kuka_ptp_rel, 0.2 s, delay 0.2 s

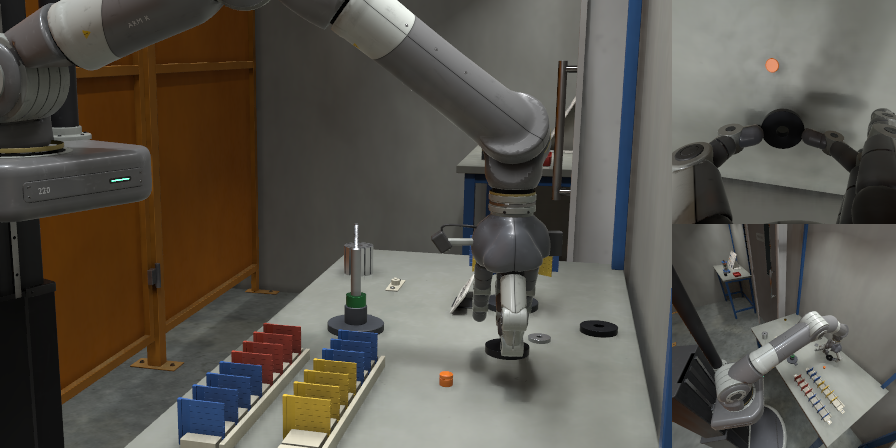R joints -19 62 15 67 -34 61 -102, 677 316 915, 1 0 -100, -53 85 0, 47, tips 0 -38 160, 30 116 165, 0 33 161, -30 116 165. Torso joints 871. Base. Camera 1180 -692 1296, -61 77 -20, 79 62 0

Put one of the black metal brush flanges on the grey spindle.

PTP_REL {A1 -1.37, A2 -6.24, A3 0.30, A4 8.42, A5 1.07, A6 -2.61, A7 5.40}
GRIP(31.9)
SET_thumb({thumb_x 0.0, thumb_y 1.0, thumb_z -1.0})
SET_index({index_x 0.0, index_y -0.9, index_z 0.7})
SET_middle({middle_x 0.0, middle_y -2.0, middle_z -2.0})
SET_ring({ring_x 0.0, ring_y -0.9, ring_z 0.7})
